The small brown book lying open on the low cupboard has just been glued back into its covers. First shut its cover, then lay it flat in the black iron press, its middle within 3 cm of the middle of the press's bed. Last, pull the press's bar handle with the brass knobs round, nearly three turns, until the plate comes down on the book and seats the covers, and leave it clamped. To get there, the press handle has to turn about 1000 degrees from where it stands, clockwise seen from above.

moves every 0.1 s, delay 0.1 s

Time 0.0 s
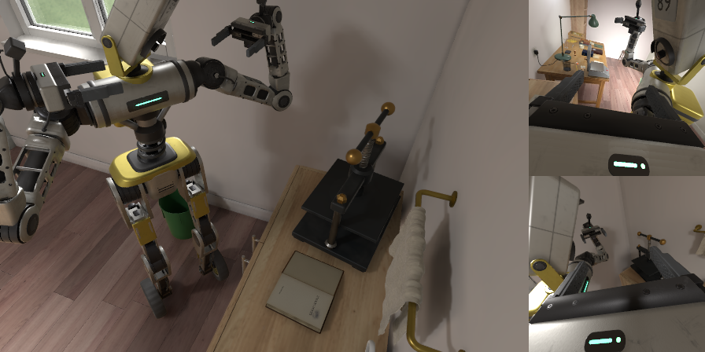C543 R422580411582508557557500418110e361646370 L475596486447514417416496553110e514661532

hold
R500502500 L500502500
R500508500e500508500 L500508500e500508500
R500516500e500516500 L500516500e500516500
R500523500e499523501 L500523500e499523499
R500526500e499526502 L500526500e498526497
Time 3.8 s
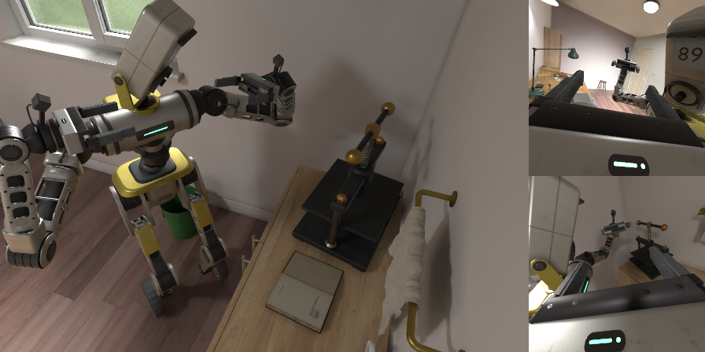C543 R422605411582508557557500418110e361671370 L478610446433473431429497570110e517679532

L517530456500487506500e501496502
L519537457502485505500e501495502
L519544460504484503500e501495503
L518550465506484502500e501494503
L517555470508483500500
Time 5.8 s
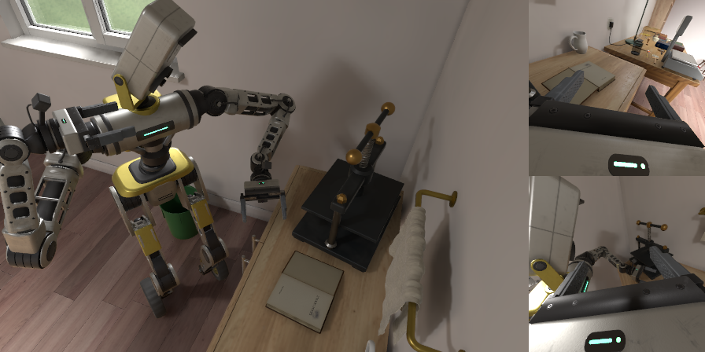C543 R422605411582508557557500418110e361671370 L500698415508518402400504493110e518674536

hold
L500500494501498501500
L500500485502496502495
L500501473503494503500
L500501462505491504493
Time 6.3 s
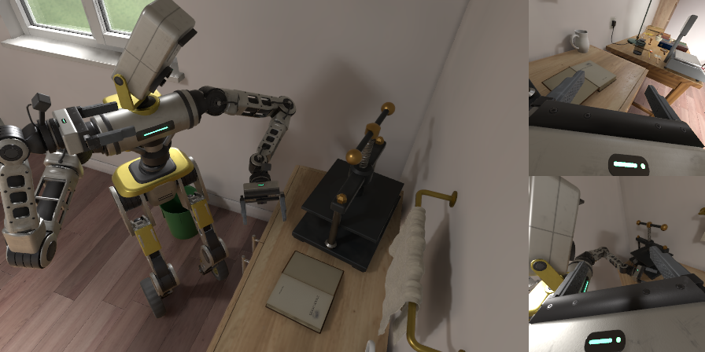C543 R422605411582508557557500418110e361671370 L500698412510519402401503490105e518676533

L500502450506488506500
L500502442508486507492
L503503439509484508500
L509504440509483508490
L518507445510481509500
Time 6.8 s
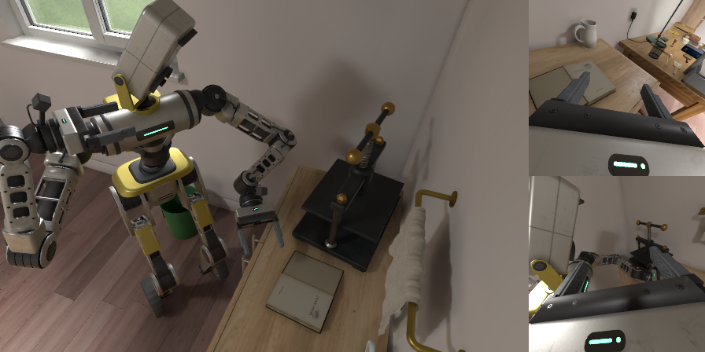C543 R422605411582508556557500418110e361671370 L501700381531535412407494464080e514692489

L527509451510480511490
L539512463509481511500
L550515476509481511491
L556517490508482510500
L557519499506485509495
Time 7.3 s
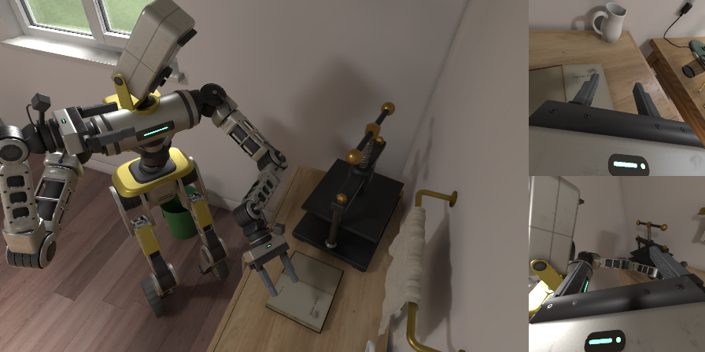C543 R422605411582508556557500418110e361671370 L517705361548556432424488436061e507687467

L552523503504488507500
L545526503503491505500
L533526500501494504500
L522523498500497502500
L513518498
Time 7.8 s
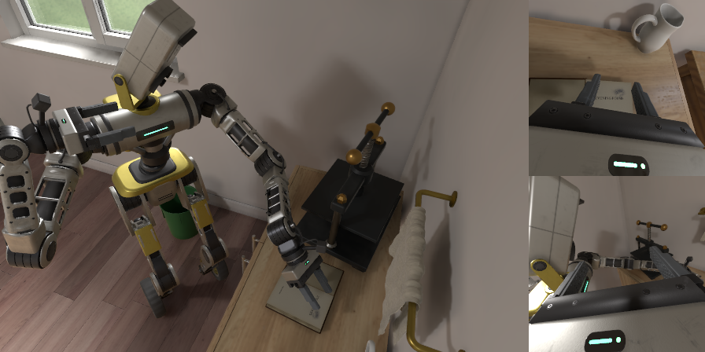C543 R422605411582508556557500418110e361671370 L540717359552567447439486422056e505683460

L507512498
L503506499
hold
hold
L504505497
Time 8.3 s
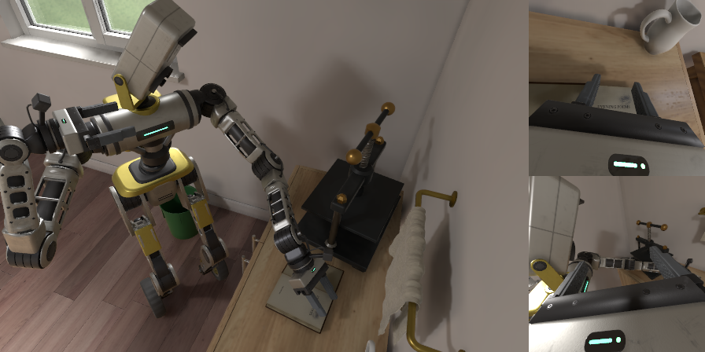C543 R422605411582508557557500418110e361671370 L544722358552567448440485421056e503683458

L509511494500499500500
L511515491
L509515492
L496511500500499500500
L482505507
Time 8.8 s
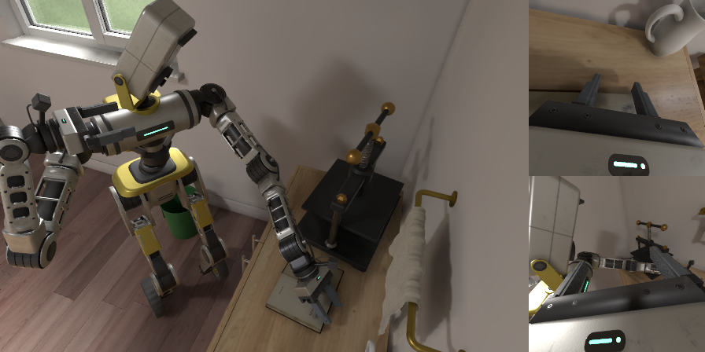C543 R422605411582508557557500418110e361671370 L548728355553567448441485421056e498680452

L472503513500498500500
L466503516501497501500
L465503517501496501500
L465503516500496500500
L464503516500496500500
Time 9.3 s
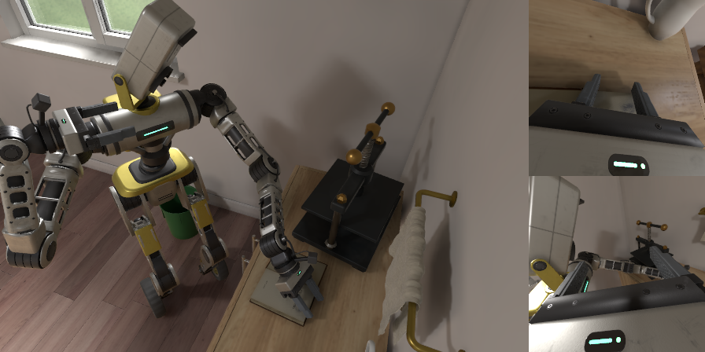C543 R422605411582508557557500418110e361671370 L534729361555567450444485418056e501689461

L465504516501497501500
L468504515501497501500
L471504513501497501500
L475504511
L481502509
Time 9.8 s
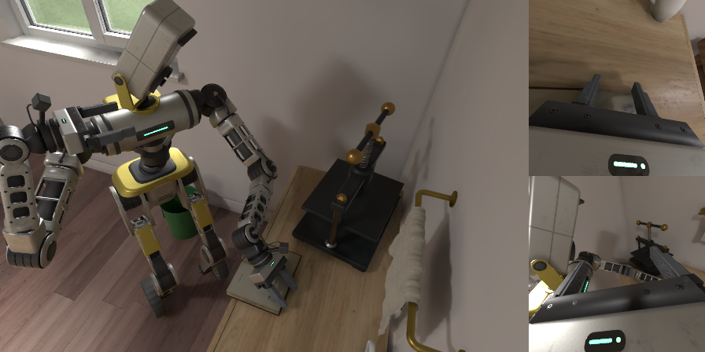C543 R422605411582508557557500418110e361671370 L517729369558567453449486415056e499695465

L487496508500499501500
L490489508499499501500
L487481513496498502500
L482479520492496504500
L473484530485494506500
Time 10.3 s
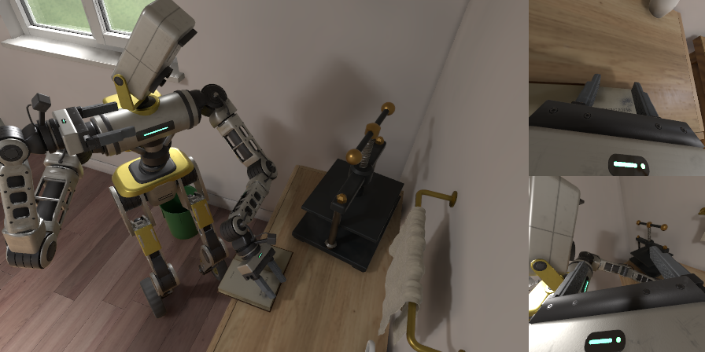C543 R422605411582507557557500418110e361671370 L509724374558567453451482415056e499697468

L465492539481492507503
L461497544479490508500
L460497544478490508500
L460497544477490508500e479525541
L462498543478490508500
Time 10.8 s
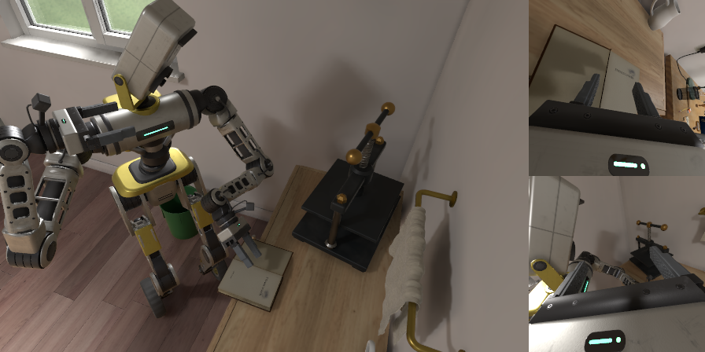C543 R422605411582507557557500418110e361671370 L491719395557556440467448421059e496709487

L469505537479491508500
L479514530481492507500
L488523523482493507500
L494528517484494506500
L497526513488495505500
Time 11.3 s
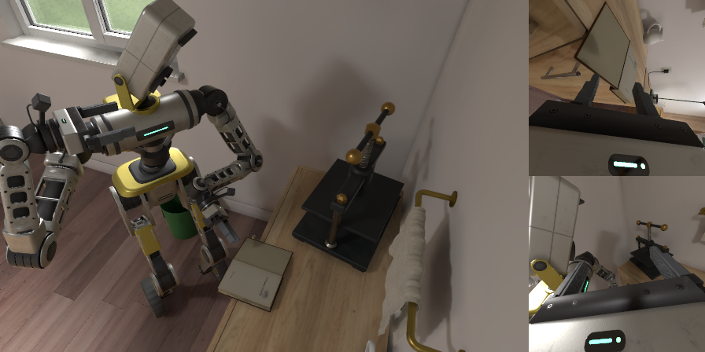C543 R422605411582508557557500418110e361671370 L477724413560540431489419443059e487716508

L498519509491496503500
L499510504495498502500
L500503501
hold
hold
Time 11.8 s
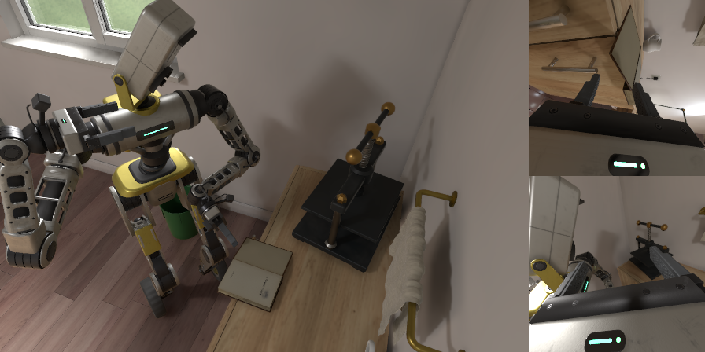C543 R422605411582508557557500418110e361671370 L477732417562534429497411455059e484716515

L506500498
L512501495
L519502492
L523502490
L519499492502501497500
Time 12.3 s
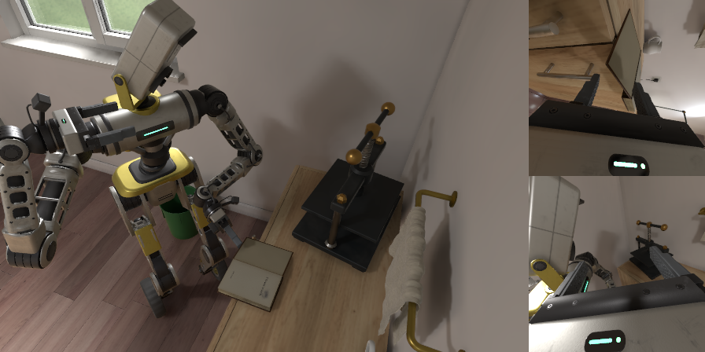C543 R422605411582508557557500418110e361671370 L483733415562534429497411454059e487715514

L512494495506503493497
L506486497512506487500
L502479498517508481487e514494486
L499476496520509477500e513494481
L497477493521509476491e510495478
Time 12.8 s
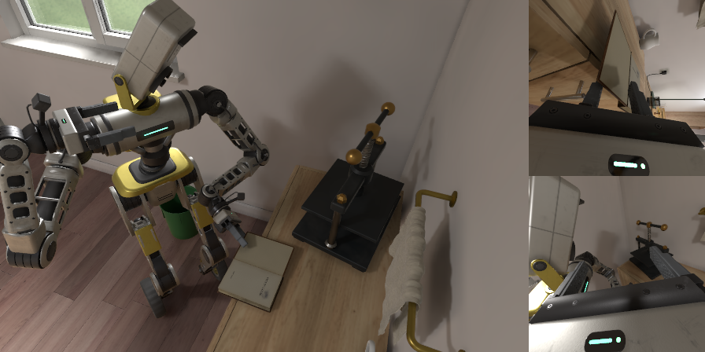C543 R422605411582508557557500418110e361671370 L487726412563533430472426439043e493712510

L496479490521509476500
L495481487521509475500
L494484485521508475500
L493486483521508475500
L493489482521508475500
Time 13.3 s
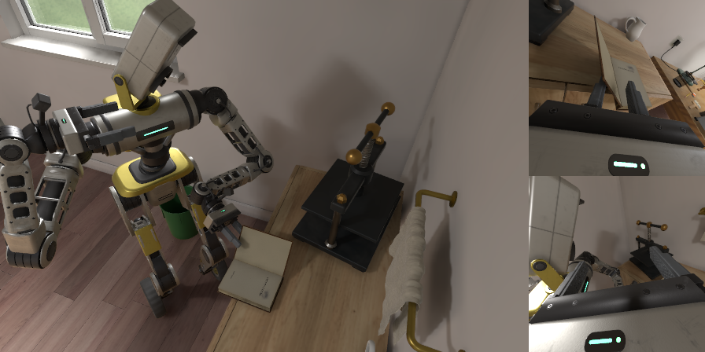C543 R422605411582508557557500418110e361671370 L484716406567530432437475427034e497710497

L493492481521508475500
L492495480521507475500
L492497479521507475500
L491499479521506475500
L491501478521505475500e496488469
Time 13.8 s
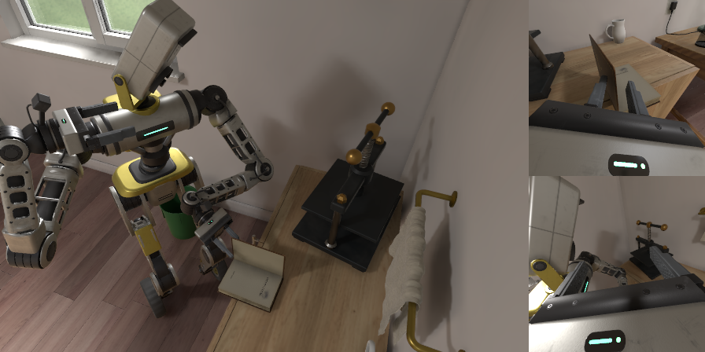C543 R422605411582508557557500418110e361671370 L480712395570523433430535438034e496706480

L491503477521505475500
L491505478521505475496
L491508480521504475500
L491511482521503475497
L490512485521502475500
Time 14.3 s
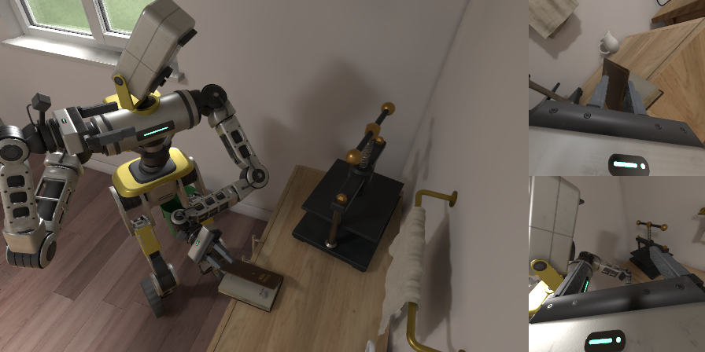C543 R422605411582508557557500418110e361671370 L475716383575513435460587471027e490700463

L488512488520501475503
L488510488517501479500
L489508487513501484500
L490505484507501491500
L491502481502500497503
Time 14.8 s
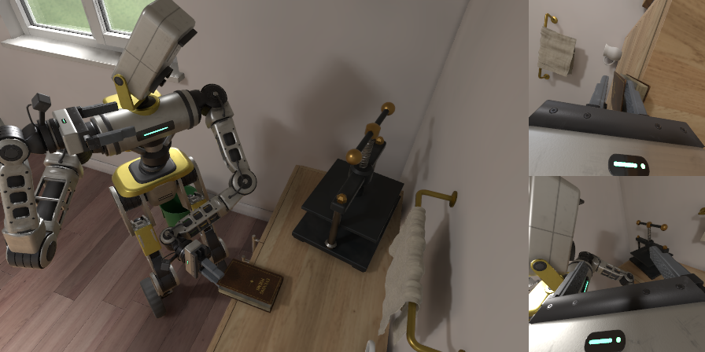C543 R422605411582508557557500418110e361671370 L469721375576503436493600497030e480698454

L493503480501500500500
L495507482501501500515
L500515486501501498500
L503521489502500496507
L504520492502500496500
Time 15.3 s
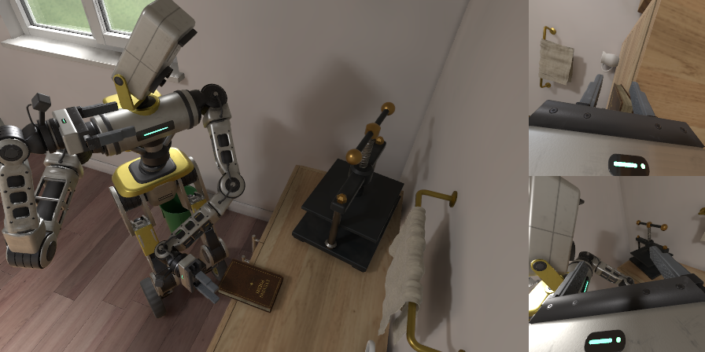C543 R422605411582508557557500418110e361671370 L467726367577502436496600498055e473697451

L504515495501501497500
L503509498
hold
L499500500500500500500
hold
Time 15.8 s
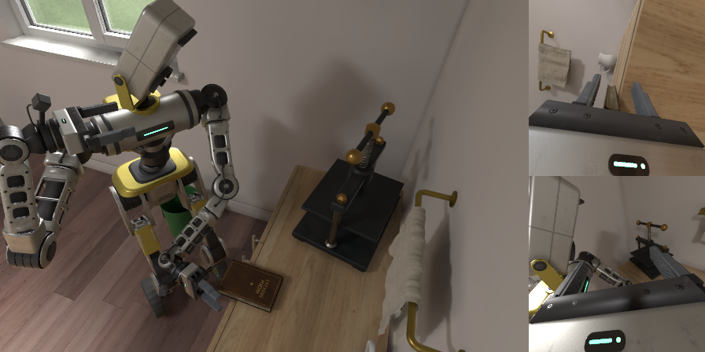C543 R422605411582508557557500418110e361671370 L468731365576500435500600500055e468699450

hold
L503499507
L507499516
L510500523
L511500527
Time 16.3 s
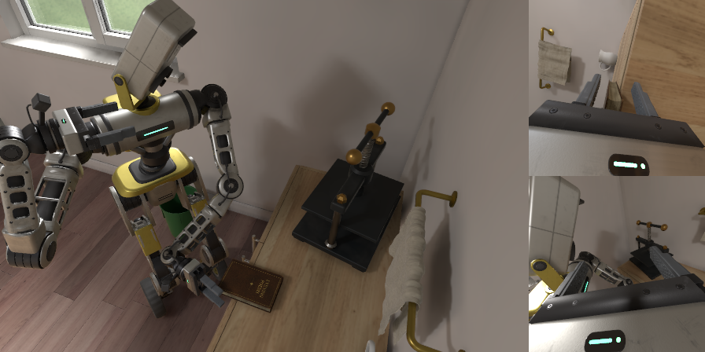C543 R422605411582508557557500418110e361671370 L471731371576500435500600500055e474700453

L511500528
L511499525
L507499516
L503500506
hold
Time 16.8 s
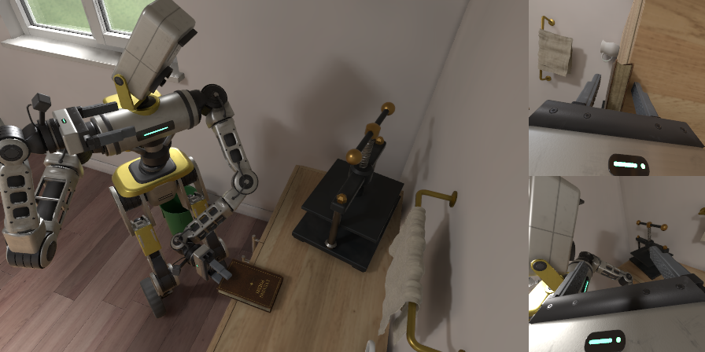C543 R422605411582508557557500418110e361671370 L475730381576500435500600500055e484701459

hold
hold
L500500500500500500469
hold
hold
hold
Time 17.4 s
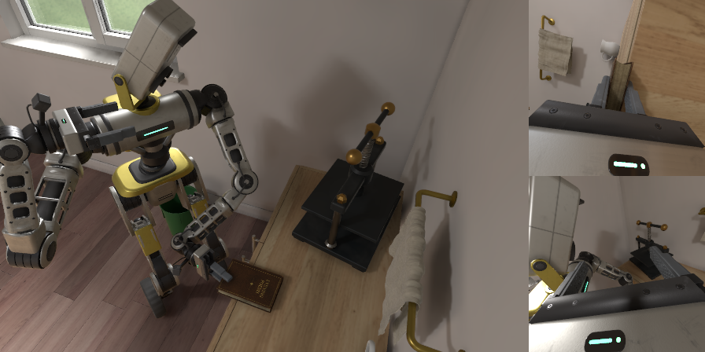C543 R422605411582508557557500418110e361671370 L475731381576500435500600500026e484701459

L500499500500500500490
L500499500500500500490
L500500500500500500490
hold
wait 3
L500495501
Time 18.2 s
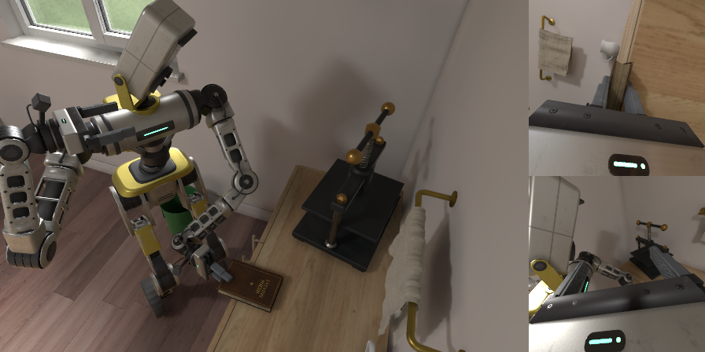C543 R422605411582508557557500418110e361671370 L475731381576500435500600500025e483701459

L501489502500501500500
L504480505500503500500
L508475508500505499500
L513476515500508499500
L518480522500512500500
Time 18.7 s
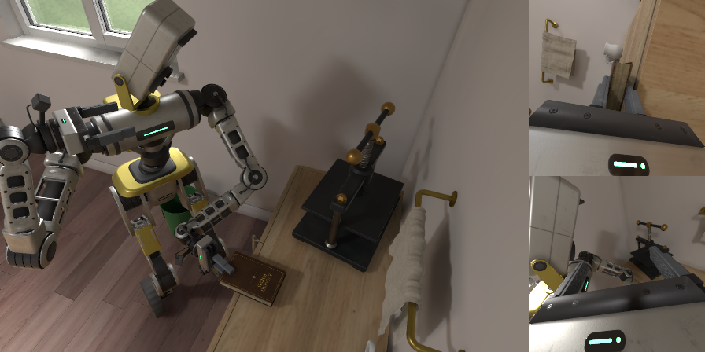C543 R422605411582507557557500418110e361671370 L478721385571502429498600501025e495696463

L522485527500515500500
L522488527500515500500
L516492522500512500500
L510495514500507500500
L505497506500503500500
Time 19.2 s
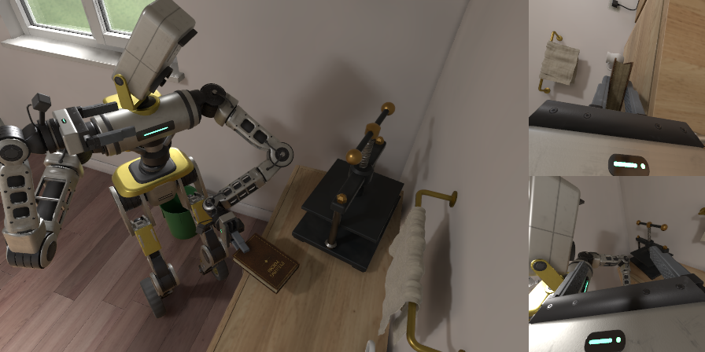C543 R422605411582507557557500418110e361671370 L487716397552504415497600503026e514687478

hold
L500499500499500499500
hold
hold
L506499513499499499500e505495507
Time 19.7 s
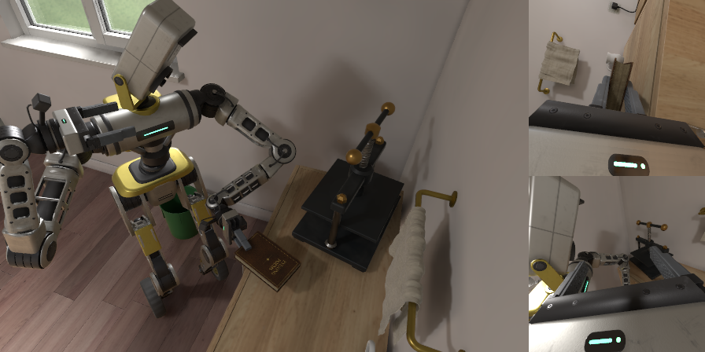C543 R422605411582508557557500418110e361671370 L488716398551504414497600502026e516685481

L514499527
L522499539499498499500
L525500545500497499500
L526500549500496499500
L526499549499496499500
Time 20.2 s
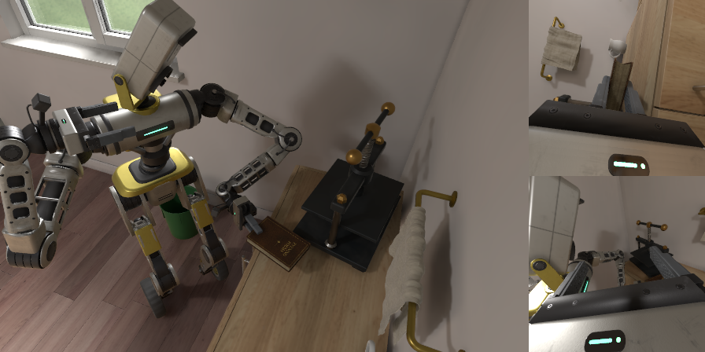C543 R422605411582508557557500418110e361671370 L498716416554504416497600503026e522681494

L526499549499496499500
L527499549500497499500
L529500546500497499500
L533500541499497499500
L537499535499497500500
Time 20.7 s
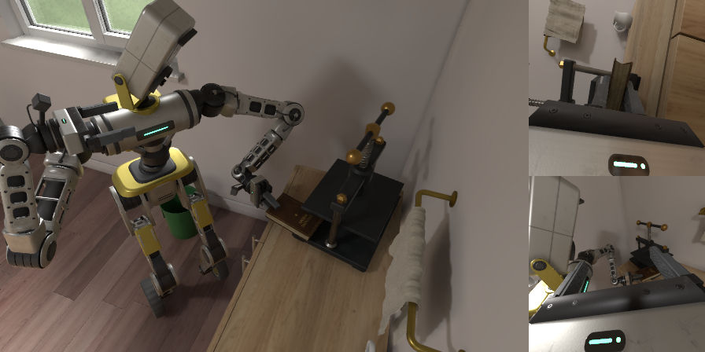C543 R422605411582508557557500418110e361671370 L514716442559504419497600502026e525670520

L540499531
L541500529500498499500
L541500527500497499500
L537501522501497500500
L531502516501499501500
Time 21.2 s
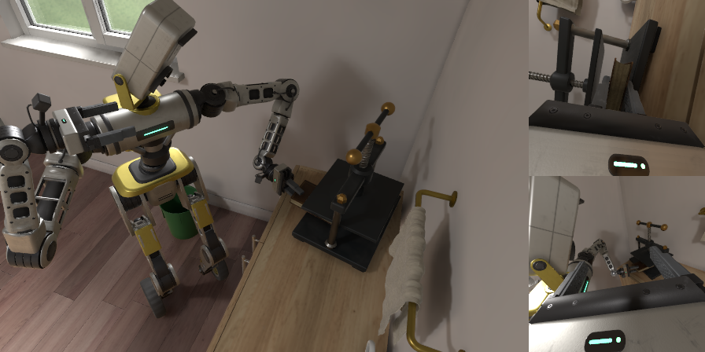C543 R422605411582508557557500418110e361671370 L537716458562505422495600503026e520656541

L521504510501499501500
L512506505501499502510
L505505502
L502503501500500500511
L500503500
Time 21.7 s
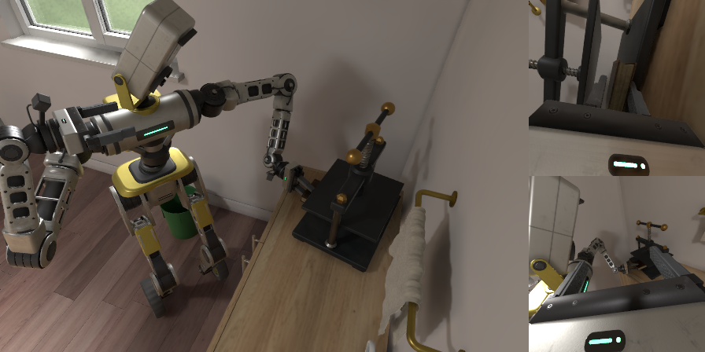C543 R422605411582508557557500418110e361671370 L544719461562508422493600505047e519654543

L499502500500500499515
L497502501
L495502505501499500500
L488502512501498501500
L481501518501496501490
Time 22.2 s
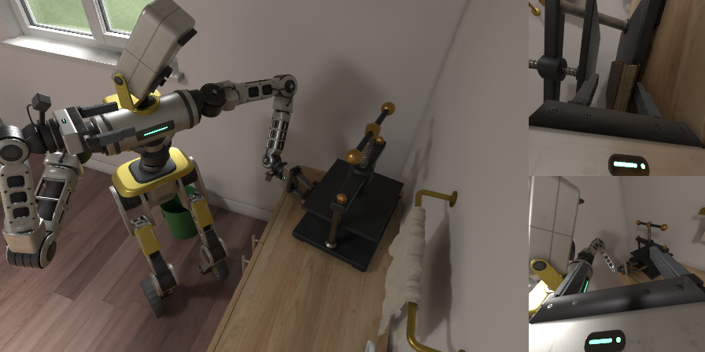C543 R422605411582508557557500418110e361671370 L542720463563508423493600505062e519655543

L481501519502494502500
L486501517503491503469
L496502513504486504500
L504502509505481504477
L508502504505481504500
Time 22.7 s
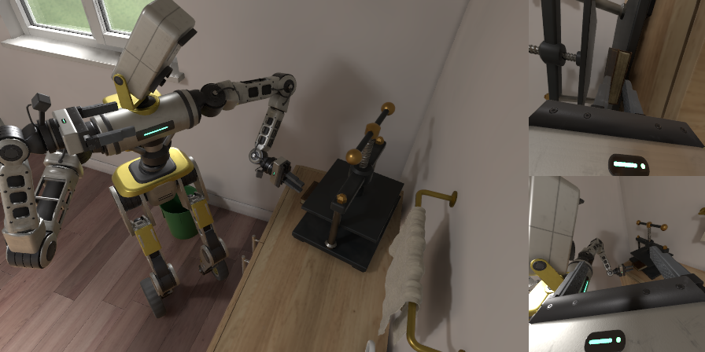C543 R422605411582508557557500418110e361671370 L536720472576516437487599509007e518654544

L512502500504485504500
L519501492503491502500
L525501486
L528500482
L529500481
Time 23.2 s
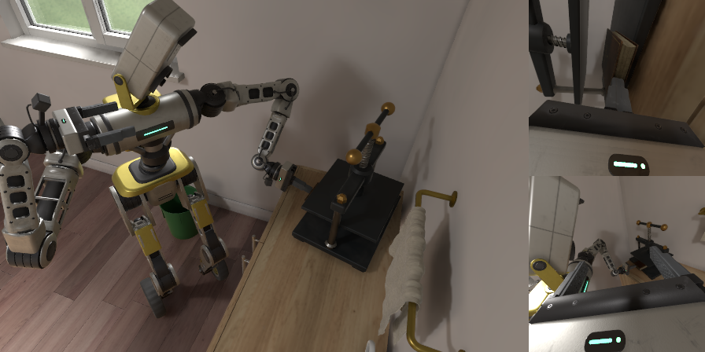C543 R422605411582508557557500418110e361671370 L546721468585522453481598511000e520657539

L527500482
L523500485
L518500489
L513499492
L506499496
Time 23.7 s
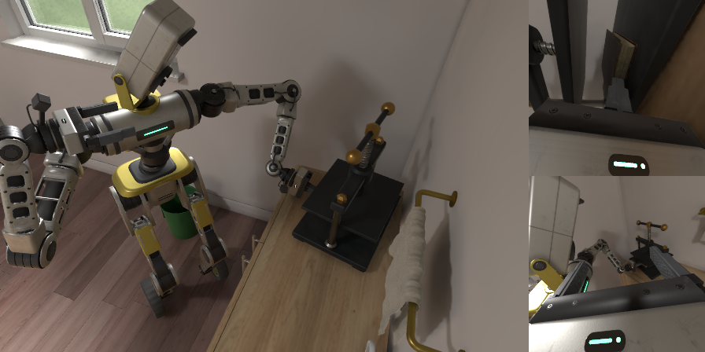C543 R422605411582508557557500418110e361671370 L558721460585522453481597511000e522658536

hold
L500500500
hold
L499500500
L496500503499499501500
L492499506
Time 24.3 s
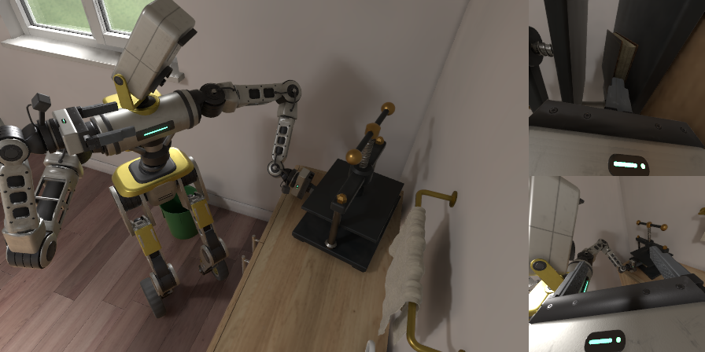C543 R422605411582508557557500418110e361671370 L559721459585522453481598511000e522658535

L487496512498497502500
L485492518497495502500
L489486526496490502500
L497480534495484501500
L510474540493477499500
